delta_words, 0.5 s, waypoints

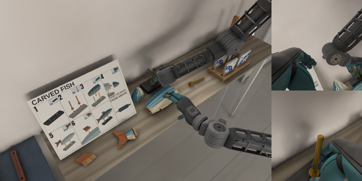R 100 876 848, -38 91 18, 43 0 90, 17, tips 14 30 124, 24 63 126, 6 62 124, -10 40 59. L 169 735 565, -44 71 56, 42 71 -57, 96, tips 15 12 123, 21 -106 124, 4 -106 125, -13 -107 122. Base. Camera 1716, 0 75 66, 100 0 0

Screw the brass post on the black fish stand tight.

R left 2 down 1 away 4 ccw 57 open 16t501493500i500507500m500511501r500500506 L right 2 away 1 tipaway 0 B500500500
